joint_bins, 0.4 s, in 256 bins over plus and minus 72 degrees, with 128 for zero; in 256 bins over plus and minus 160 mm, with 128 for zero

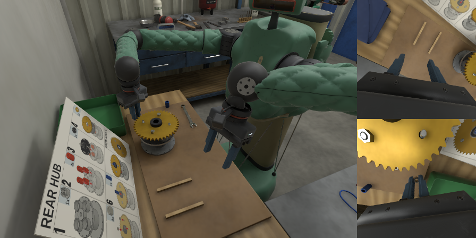R joints 94 30 -84 104 -85 97 -35, 731 -6 87, 0 0 -100, 94 34 0, 12. L joints -23 114 37 126 -81 76 59, 626 396 191, 30 5 -95, 16 -99 0, 60. Torso joints 513. Camera 882 673 616, -35 -69 -63, -88 47 -1

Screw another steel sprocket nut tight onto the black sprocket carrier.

132 118 132 121 132 133 82 1 128 128 128 128 128 128 128 139 128
